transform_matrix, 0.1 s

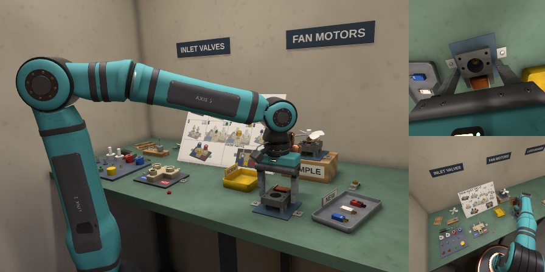R 402 -320 37, 0 0 -100, -10 99 0, 80. Camera -300 -704 411, 72 65 -24, 66 -75 -7
matrix: -0.995 -0.101 0.000 0.402 -0.101 0.995 0.000 -0.320 0.000 0.000 -1.000 0.037; gripper: 0.080

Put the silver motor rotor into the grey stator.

matrix: -0.995 -0.101 0.001 0.402 -0.101 0.995 0.000 -0.320 -0.001 0.000 -1.000 0.041
